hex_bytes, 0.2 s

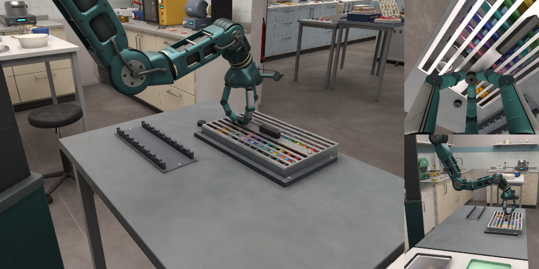R 106 346 873, 1 100 0, -68 1 -74, 24, tips 0 -21 152, 17 10 152, -18 10 152. Base. Camera 402, -1 42 91, 100 2 0

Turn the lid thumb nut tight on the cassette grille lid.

800800800800800800D1E8007EC8028188138067FA810803800800800
